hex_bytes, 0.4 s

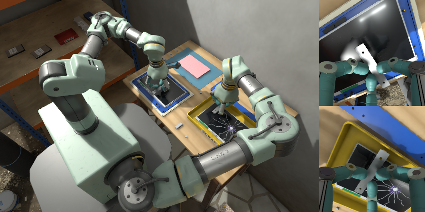R 211 780 532, -2 100 2, 65 3 -76, 16, tips 0 -17 132, 13 8 131, -13 8 132. L -55 781 660, 3 100 -3, 64 -4 -77, 14, tips 0 17 132, 12 -8 131, -12 -8 131. Base. Camera 1644, -6 82 58, 100 8 0

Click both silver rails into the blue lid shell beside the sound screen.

52B33782D815800844FD38008008008008008008008008008B53C77D97E381C829FF5800800800800800800800800800800800800
